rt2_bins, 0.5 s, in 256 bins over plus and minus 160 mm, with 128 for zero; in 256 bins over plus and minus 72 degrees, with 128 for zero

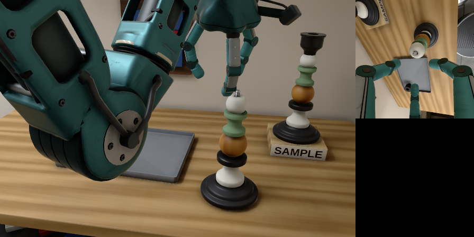R 512 -109 1097, 26 8 -96, -81 57 -17, 63, tips 0 -40 153, 35 20 152, -35 20 153. Base. Camera -19 -210 1249, 87 30 -40, 33 -95 1

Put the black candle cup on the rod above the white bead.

0 158 212 98 125 130 148 145 128 128 128 128 128 128 128 128 128 128 128 128
